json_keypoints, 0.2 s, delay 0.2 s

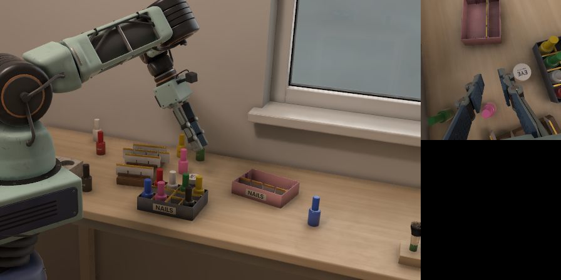R 608 178 116, 25 -45 -86, -88 -48 0, 30. Camera -329 -894 637, 64 69 -34, 75 -66 4
{"arm": {"points": [578.4, 231.2, 219.1, 629.9, 189.7, 115.9, 586.2, 165.5, 115.9]}}

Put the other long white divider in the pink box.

{"arm": {"points": [533.6, 323.3, 218.8, 589.0, 287.2, 115.6, 548.0, 258.6, 115.7]}}
